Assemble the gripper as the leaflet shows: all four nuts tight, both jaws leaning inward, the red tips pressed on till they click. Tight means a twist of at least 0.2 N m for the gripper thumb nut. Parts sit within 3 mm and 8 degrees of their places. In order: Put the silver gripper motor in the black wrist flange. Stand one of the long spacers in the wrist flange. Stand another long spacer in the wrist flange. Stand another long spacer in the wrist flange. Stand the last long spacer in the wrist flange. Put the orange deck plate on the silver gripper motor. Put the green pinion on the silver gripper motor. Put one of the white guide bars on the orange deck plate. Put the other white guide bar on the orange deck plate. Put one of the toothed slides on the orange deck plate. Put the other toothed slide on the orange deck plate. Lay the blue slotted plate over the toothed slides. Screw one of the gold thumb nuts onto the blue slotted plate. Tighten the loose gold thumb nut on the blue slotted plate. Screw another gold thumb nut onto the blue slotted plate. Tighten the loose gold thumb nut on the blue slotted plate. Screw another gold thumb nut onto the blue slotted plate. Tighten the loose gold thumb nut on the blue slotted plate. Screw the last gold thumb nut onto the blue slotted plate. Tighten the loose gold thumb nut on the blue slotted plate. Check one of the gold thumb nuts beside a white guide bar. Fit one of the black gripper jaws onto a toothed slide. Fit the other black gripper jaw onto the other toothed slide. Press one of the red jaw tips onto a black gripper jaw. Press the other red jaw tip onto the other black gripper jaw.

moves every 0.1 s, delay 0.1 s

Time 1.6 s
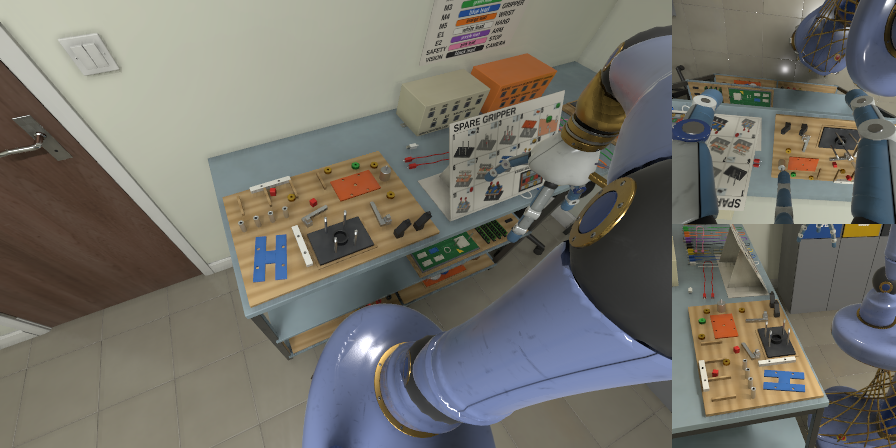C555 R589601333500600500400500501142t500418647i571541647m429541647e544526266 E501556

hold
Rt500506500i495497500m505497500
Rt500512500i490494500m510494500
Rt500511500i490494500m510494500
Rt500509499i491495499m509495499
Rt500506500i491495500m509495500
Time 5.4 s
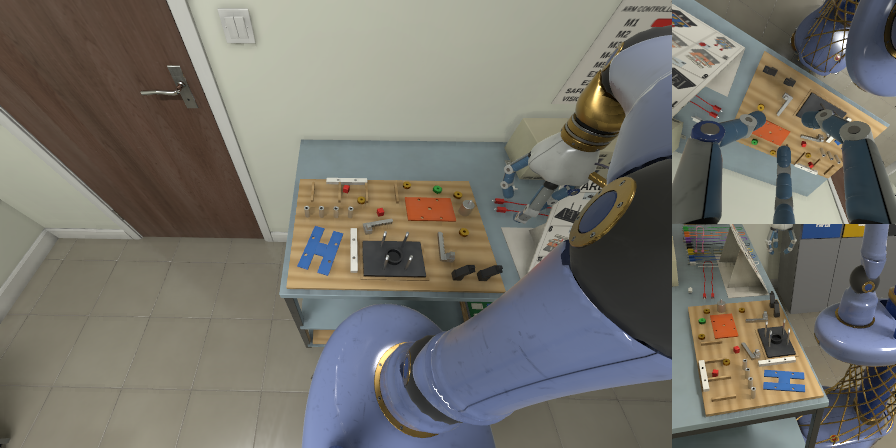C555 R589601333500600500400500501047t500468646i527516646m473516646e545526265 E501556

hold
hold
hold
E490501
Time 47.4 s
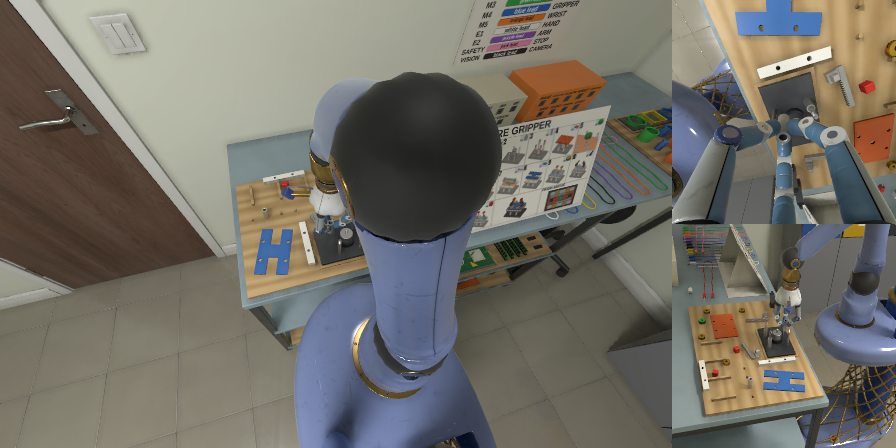C557 R500642341499600500553501585009t500487645i510505645m489507646e520527281 E485557

R508501494500503499500
R503500497
hold
R501500499
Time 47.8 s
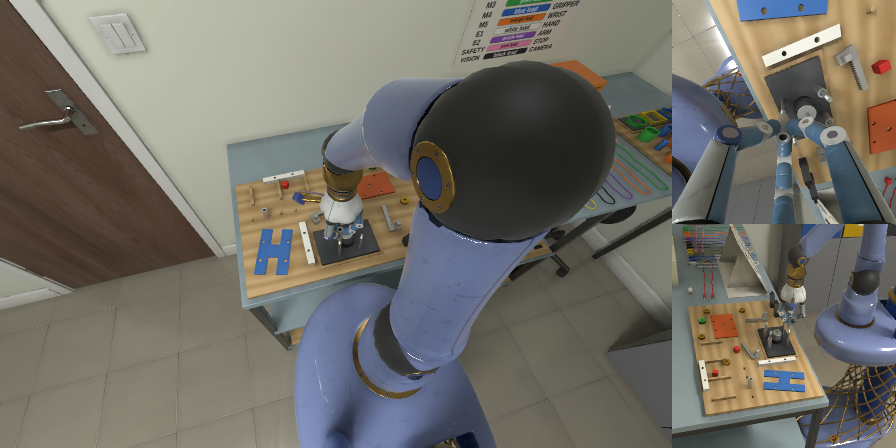C557 R504642339499600500557500582009t500487645i510505645m489507646e526526281 E485557

hold
hold
R500501500499500499500
R500503500499500498500m533478468e475502498
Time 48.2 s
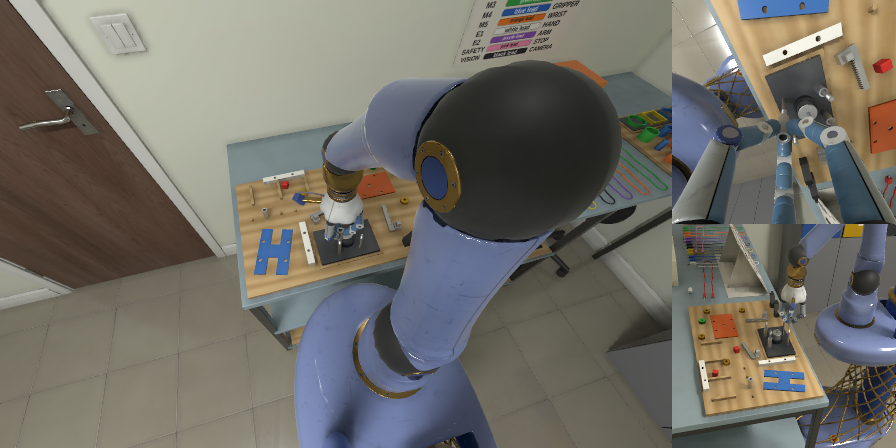C557 R504642339499600500557500582009t500487645i510505645m489507646e524526281 E485557

R500505501499500498500e475503498
R500505501e482503500
R501505500
R500506500
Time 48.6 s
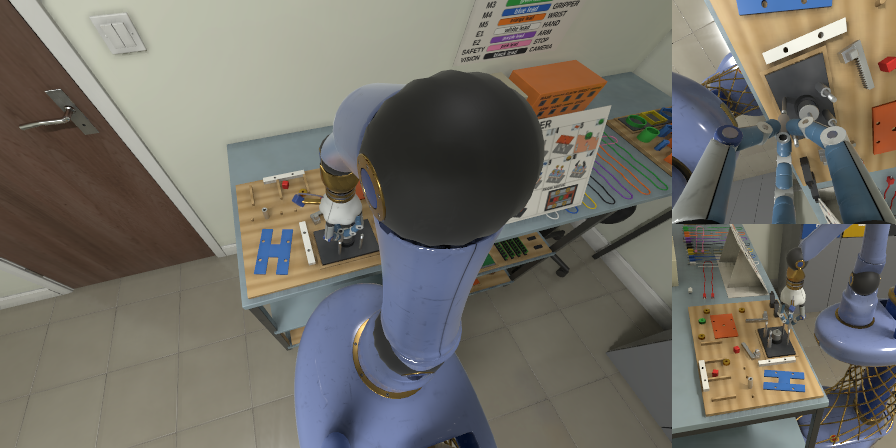C557 R504644339502600499557500582009t500487645i510505645m489506646e515527280 E485557

R500505500
R500504500
hold
hold
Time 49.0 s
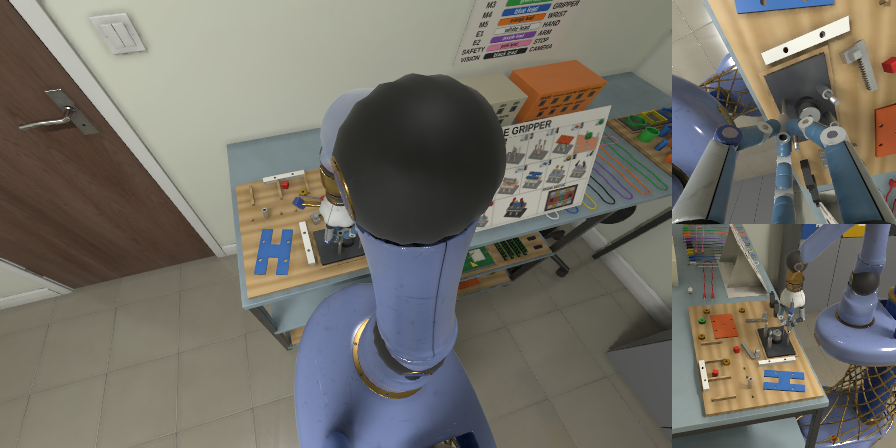C557 R504646339502600499557500582009t500487645i510505645m489506646e513528281 E485557

hold
R500507500
R500514500
R500518500
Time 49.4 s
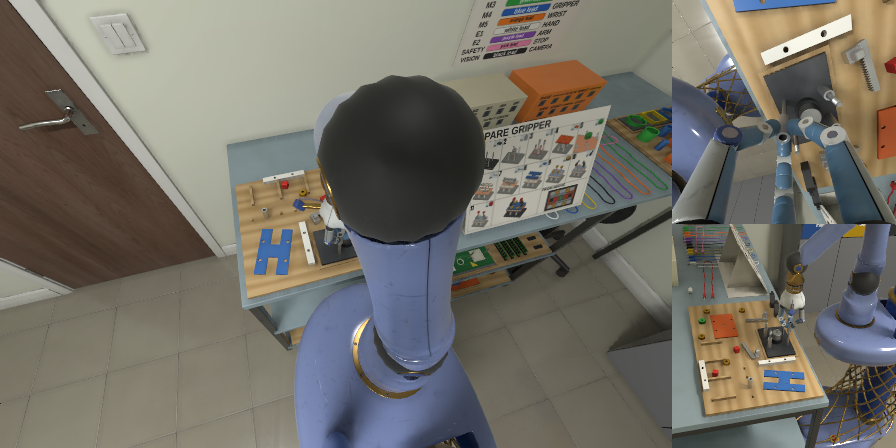C557 R504650339502600499557500582009t500487645i510505645m489507646e509529283 E485557

R500520500i467482471m532478469
R500521500
R500521500
R501519500
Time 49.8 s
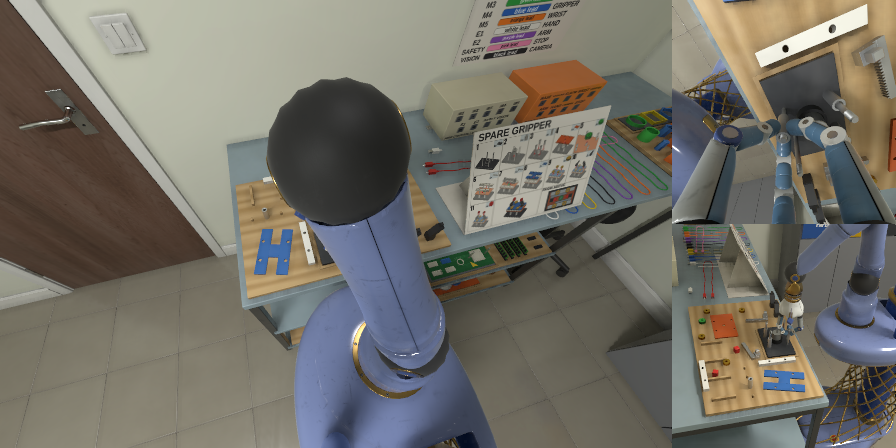C557 R504659339502600498557500582009t500487645i510505645m489506646e500533289 E485557

R501516500
R500510499
R500505499
hold
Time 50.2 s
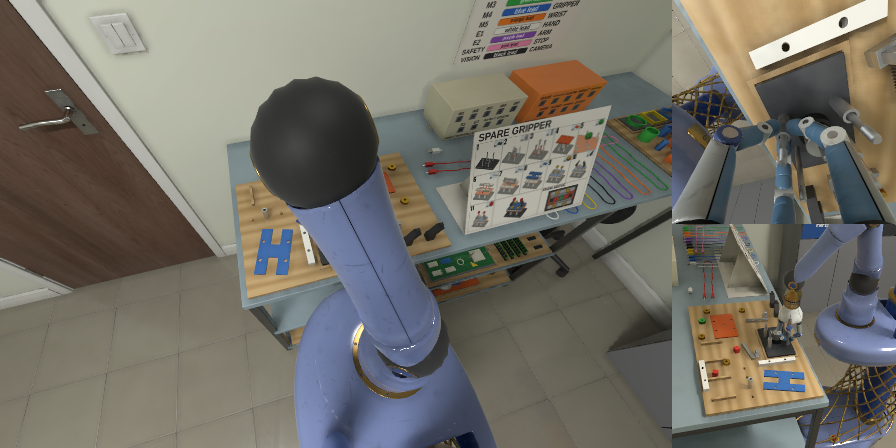C557 R504664339502600499557500582009t500487645i510506645m489506646e497535293 E485557

hold
R500500500
hold
Rt500521487i474486480m526482478
Rt500507496i490495494m510493494
Rt500499500i501500500m500500501
Rt500499500i501500500m499500500
Rt500499500i501501500m499501500
Rt500498499i501501499m498501499
Rt500497499i502502499m498501499
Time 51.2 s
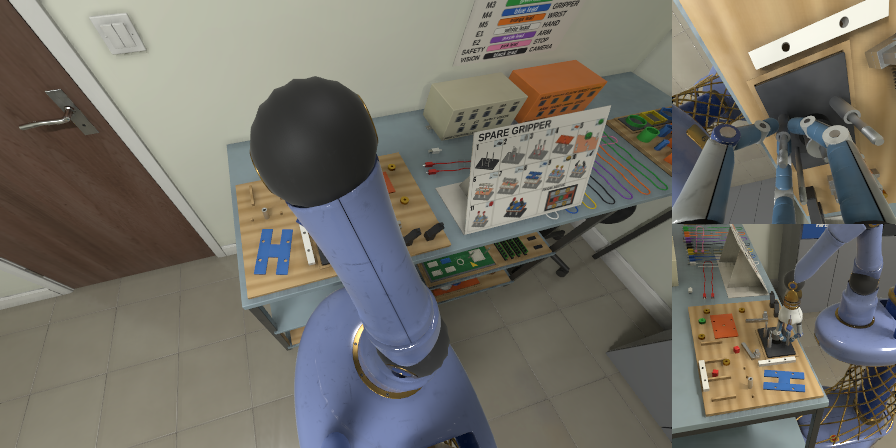C557 R504664339502600499557500582014t500484645i513507646m487508646e497535293 E485557

Rm498501500
Rt500499500i503502500m497501500
R500497500t500499501i503502501m497501500
R500492500m498501500
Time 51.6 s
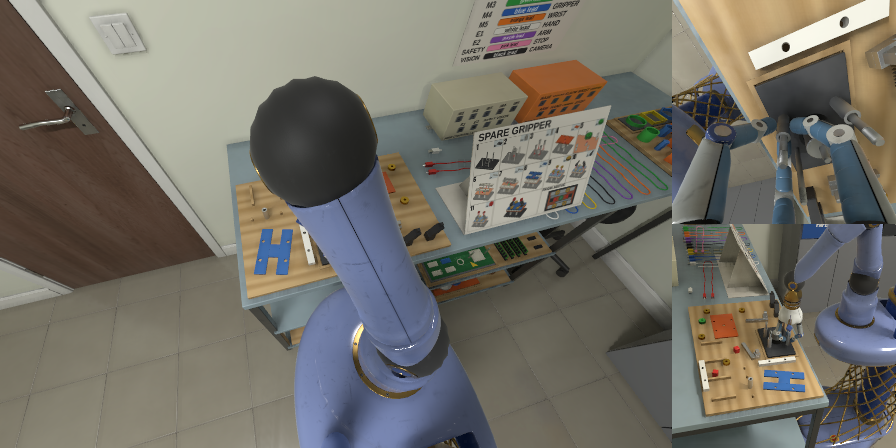C557 R504664339502600499557500582020t500482645i515509645m484509646e498535292 E485557

R500485500t500499502i502501501
R500478500t500499501m499501501
R501474500
R500472500t500499500
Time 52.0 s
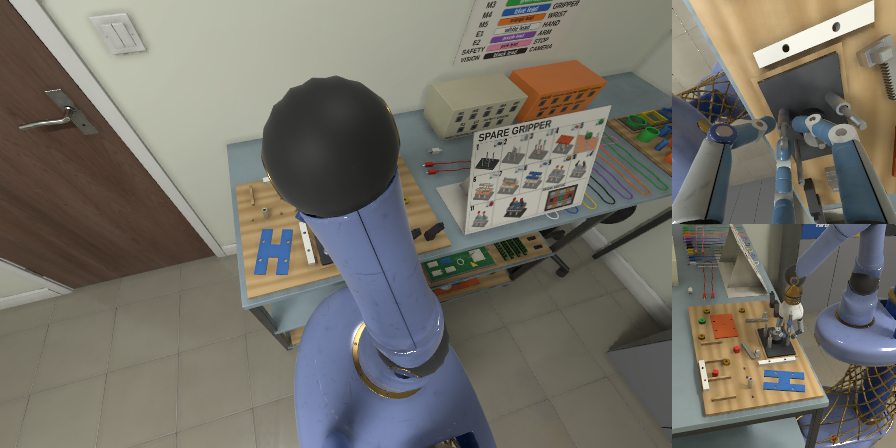C557 R504656339502600499557500582024t500480646i517510646m483510646e505531286 E485557

R497477501e516493486
R494483503500501500500e506497492
R486490509500503500500e492502498
R478495513500504500500
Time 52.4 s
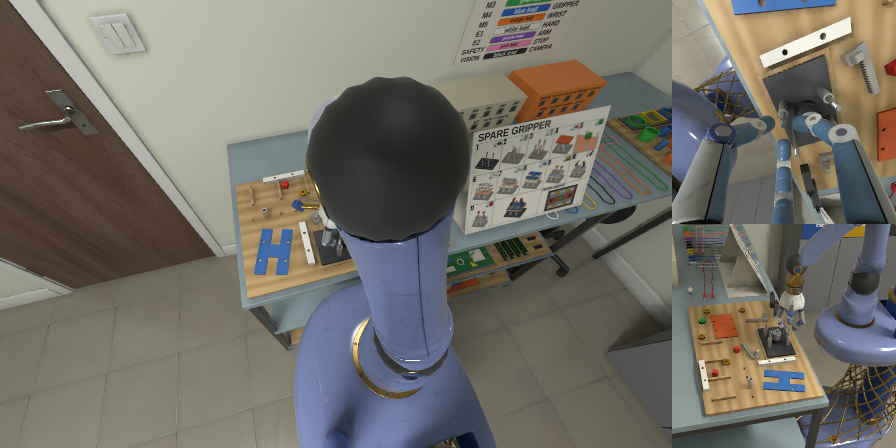C557 R502648340501600499558500582025t500479646i517510646m482510647e508529282 E485557

R469499518500505500500
R461500523500507500500
R455500526500508500500
R451500528500508501500
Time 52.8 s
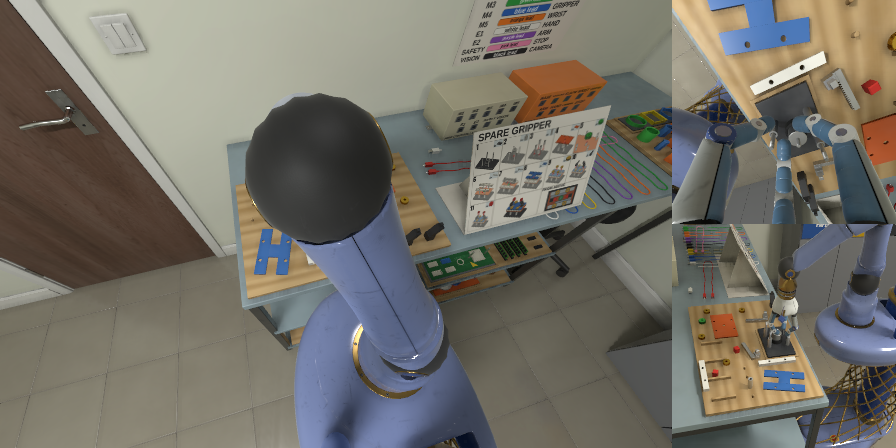C557 R487647349502600499565500576025t500479646i517510646m482510647e492536286 E485557

R451501529501509501500
R451503529501509501500
R452507527501508502500
R455511526501508502500
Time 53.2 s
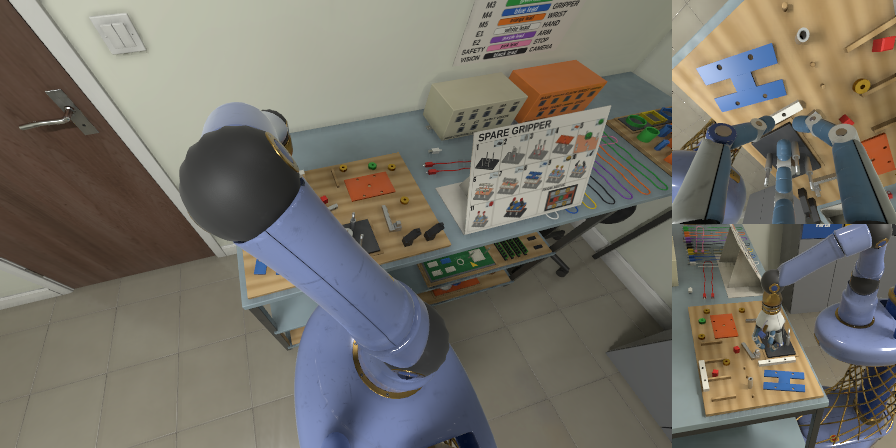C557 R466648361502600499574500567025t500479646i517510646m482510647e477547293 E485557

R462514523501507501500
R471515518501505501500
R481511511502504502500
R489506507
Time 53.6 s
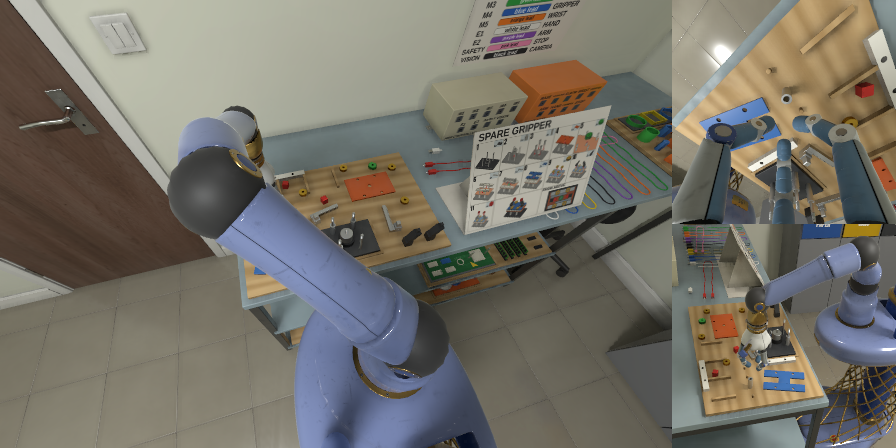C557 R450654369501600499580500560025t500479646i517510646m482510647e469558299 E485557

R494503503501501501500
R498502502e496504500
R500500501
hold
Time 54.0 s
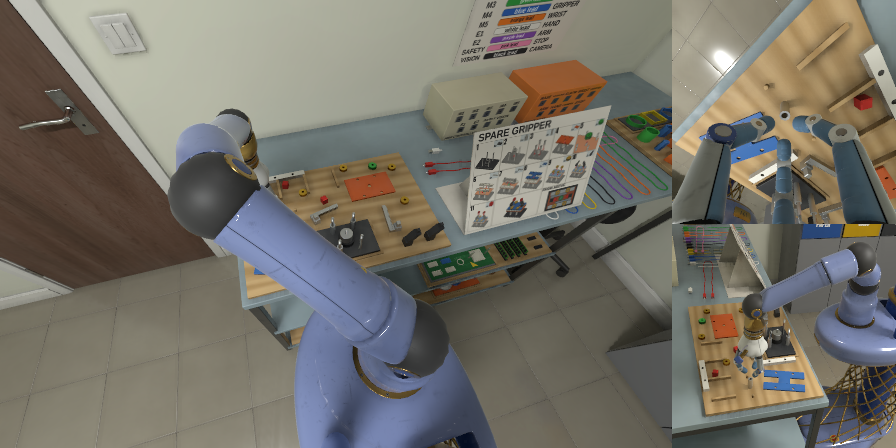C557 R448656371500600500581500558025t500479646i517510646m482510647e468560299 E485557

hold
R500506500t500499500i502501500m499501500
R500512500
R500516500t500499500
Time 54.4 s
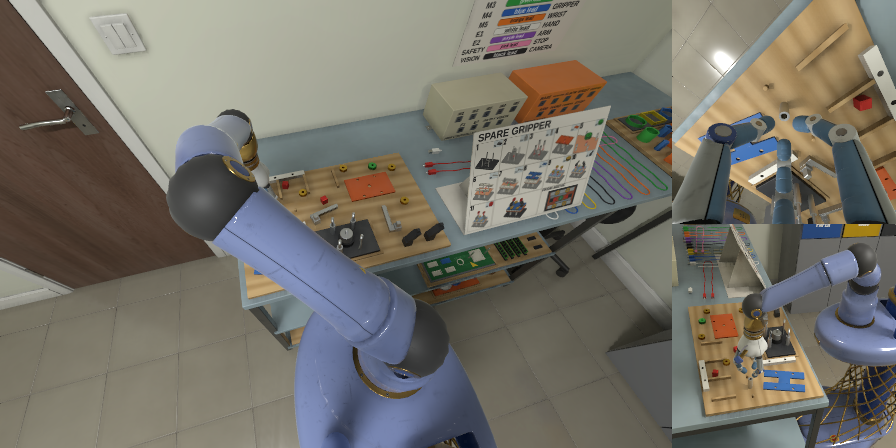C557 R448658371500600500581500558026t500479646i518510646m482511647e467561300 E485557

R500518500
R500517500
R501514500
R500509500
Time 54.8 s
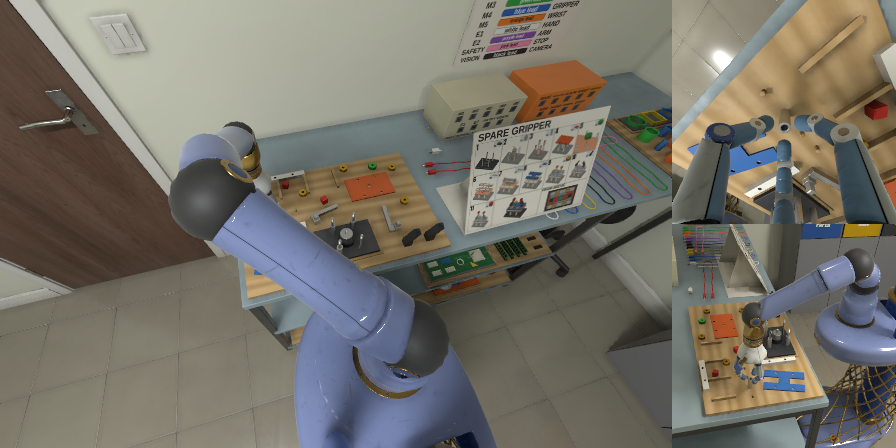C557 R448665371500600500581500558028t500478646i519511646m481511647e466564302 E485557

R500506500
R500503500
hold
hold
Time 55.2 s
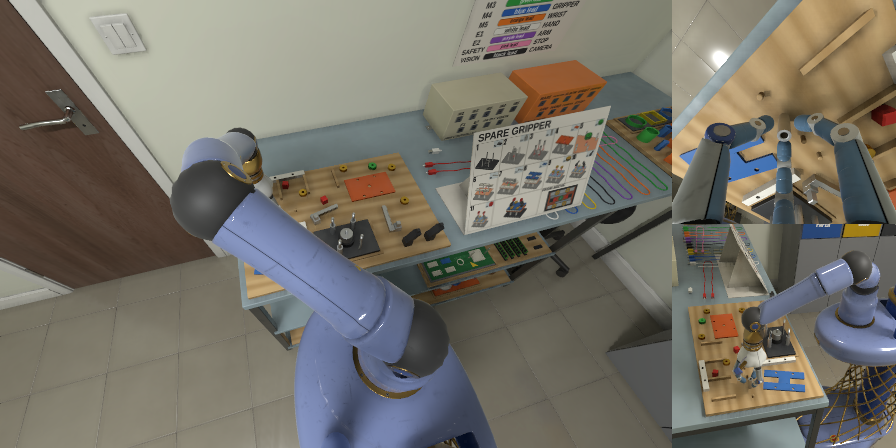C557 R448667371500600500581500558028t500478646i519511646m481511647e465564302 E485557

Rt500502500i498499500m503498500
Rt500505500i496498500m505497500
hold
Rt500505500i496498500m505497500
Rt500505500i496498500m505497500
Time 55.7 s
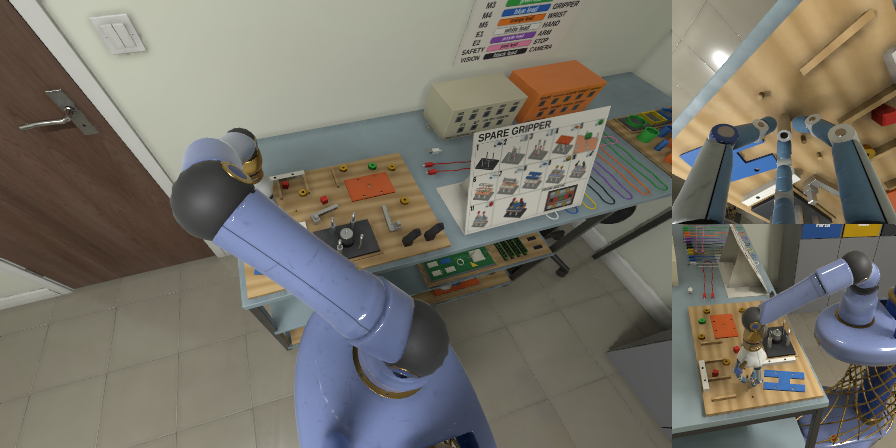C557 R448667371500600500581500558019t500483646i516509646m486509647e465564302 E485557

Rt500505500i496498500m505497500
Rt500503500i496497500m503498499
Rt500506497i492495496m509494495
Rt500517489i478487484m523486483
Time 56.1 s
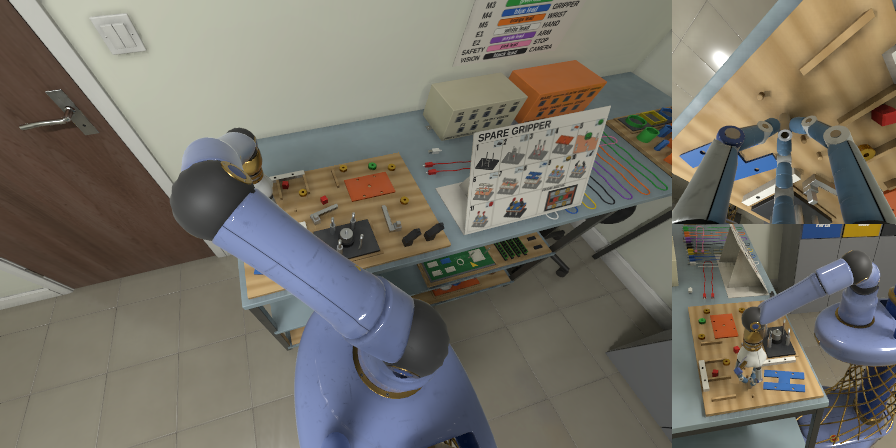C557 R448667371500600500581500558013t500486647i513508647m488507648e465564302 E485557

Rt500527481i467481471m534481470
R500499500t500529480i466480469m535480467
R500496500m535481468
R500492500
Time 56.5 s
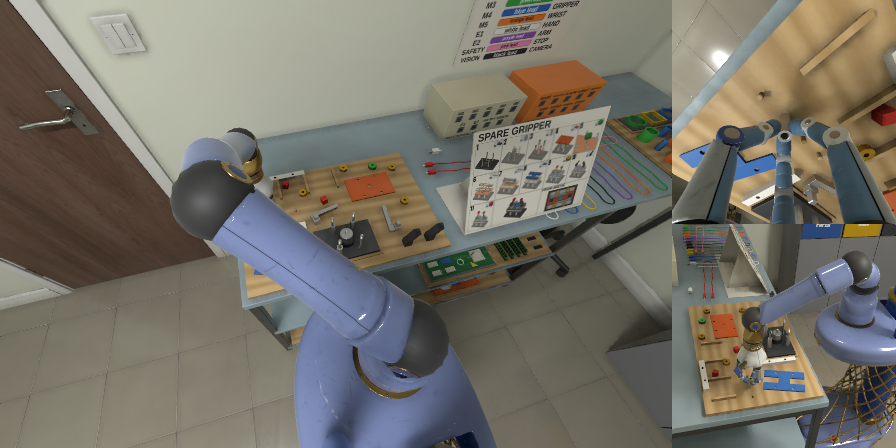C557 R448667371500600500581500558009t500488645i511508646m490506646e466564302 E485557

R501484500
R503477499
R510471495
R518467492
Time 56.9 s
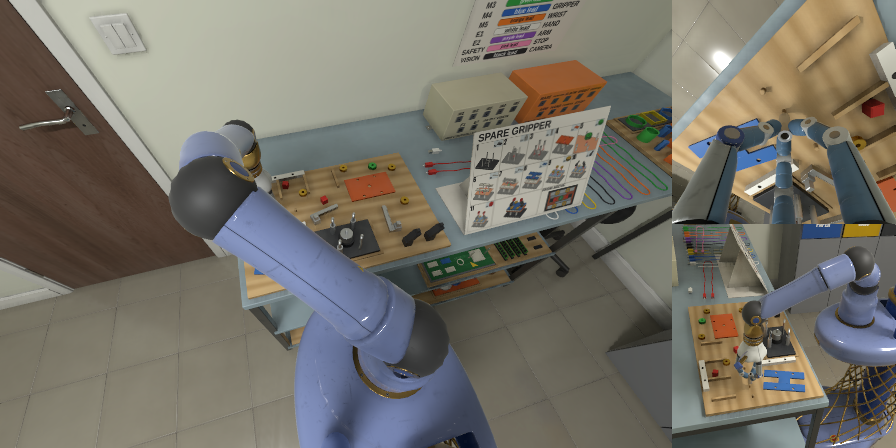C557 R449659370500600500581500558009t500488645i511508646m490506646e469558299 E485557

R529467488e517475483
R538470485
R546477481
R553484479t500527481i468478470
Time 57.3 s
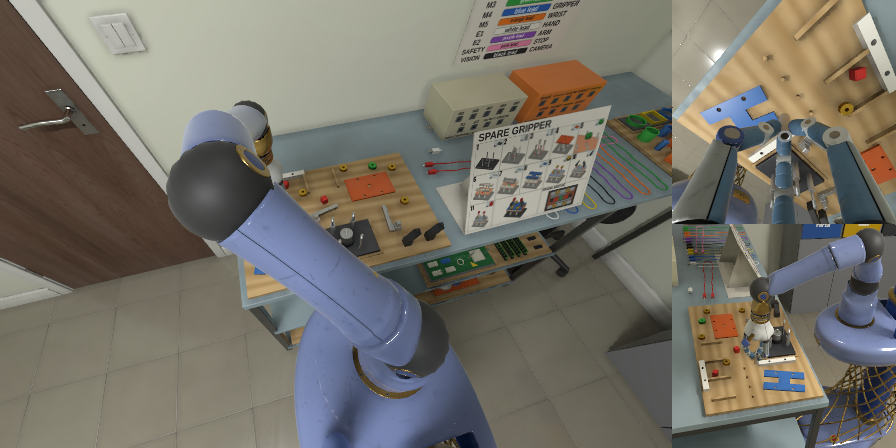C557 R463645365499600501581500558008t500488645i511508646m490506646e479546291 E485557

R556491478
R555497478
R556499477
R556500477e533482489
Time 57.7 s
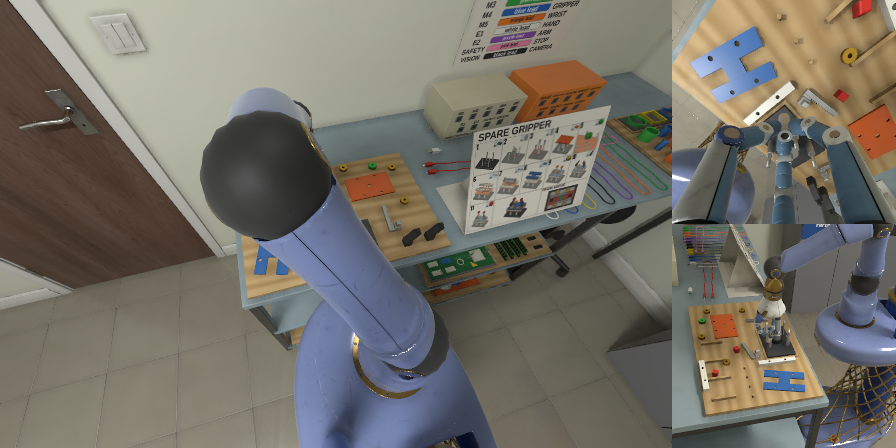C557 R486642356499600501581500558008t500488645i512507646m490506646e495534286 E485557

R554500478
R551500479
R544500482
R534501486
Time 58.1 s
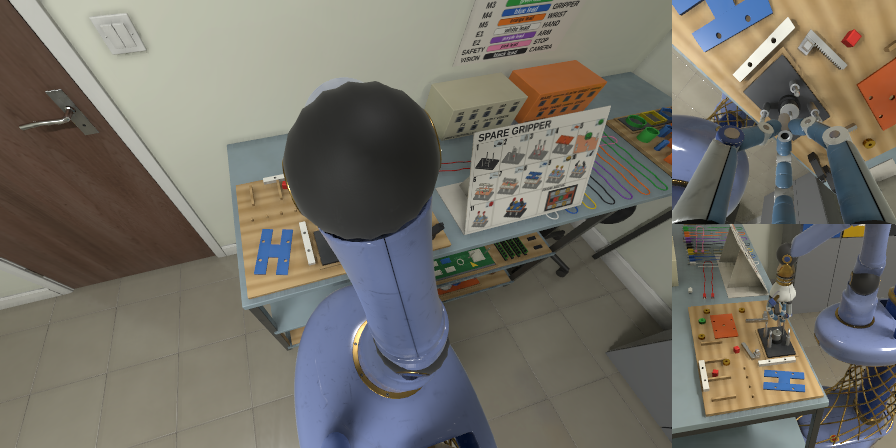C557 R509642346499600501581500558008t500488645i512507646m490506646e512528282 E485557

R522501491
R513501495
R506500498t500525484i470479473m532483473
R503500499t500520488i476482480m526486480
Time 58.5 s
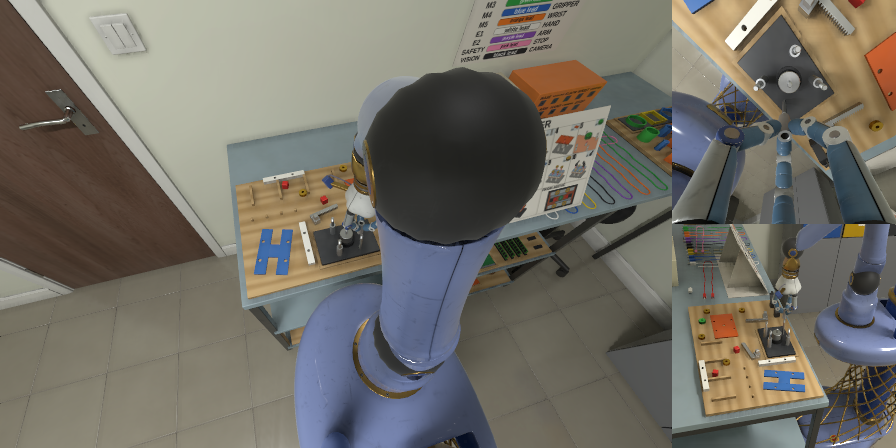C557 R518642343500600500581500558008t500488645i512507646m490506646e518527281 E485557

Rt500519489i476483481m526486481
hold
hold
R501501499500500499500
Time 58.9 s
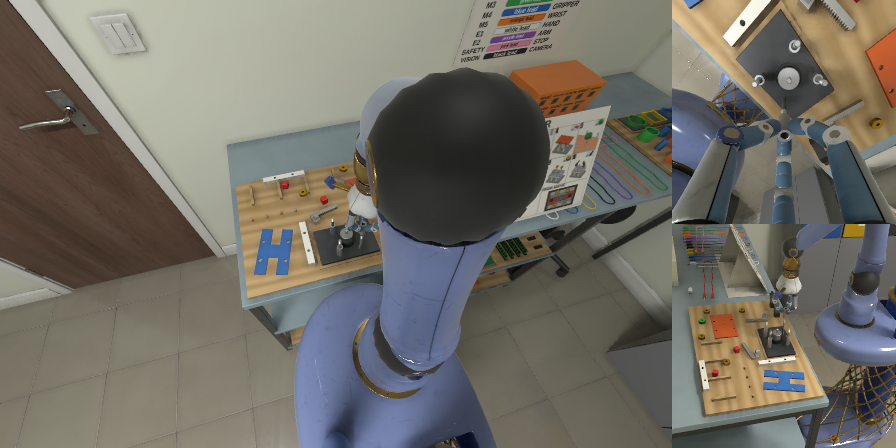C557 R518642343500600500581500558009t500487646i512507646m490506646e518527281 E485557

R501503498
R501504498501499499500
R501505499
R500506500
